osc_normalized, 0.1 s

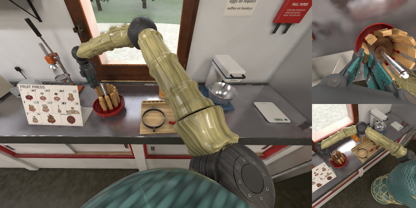R 963 -169 227, 0 -1 -100, -94 -33 0, 11. Base. Head -40 45. Camera 113 -53 752, 54 -45 -71, -64 -77 0

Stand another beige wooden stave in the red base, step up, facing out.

[-0.002, 0.000, -0.033, 0.000, 0.000, 0.000, 1.00, 0.000, 0.000, 0.000, 0.000, 0.000]
